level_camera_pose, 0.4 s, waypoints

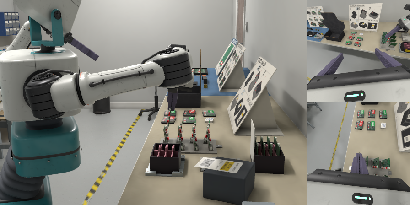R 58 335 1380, -5 81 59, 98 16 -13, 1. L -252 158 1570, 76 61 20, 25 0 -97, 128. Base. Camera 474, -1 22 97, 100 2 0
R515584595495581559598516487001 L437539643576561520525500403128 B500500500

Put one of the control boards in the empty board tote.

R516576584494581559598516488000
